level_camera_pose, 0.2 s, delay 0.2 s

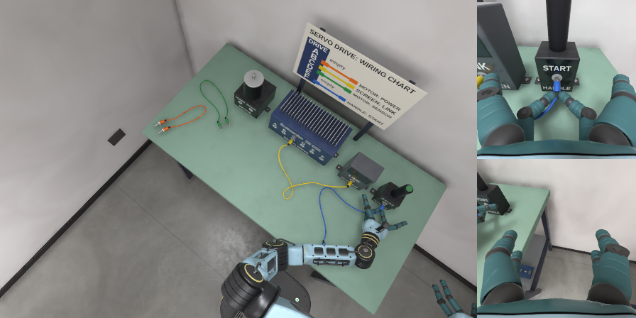R 729 1043 -135, 37 53 76, 90 0 -43, 112, tips 19 -66 131, 19 66 131, -19 66 131, -19 -66 131. L 555 1120 156, 56 32 76, 81 0 -59, 112, tips 19 86 120, 19 -86 120, -19 -8 131, -19 10 131. Base. Camera 1187, 0 95 31, 100 0 0
R682761216537553576590500457112t500500500i500500500m500500500r500500500 L639780289556532576581500441112t500500500i500500500m500500500r500500500 B500500500

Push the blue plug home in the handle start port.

L639779290m500515493r500488495
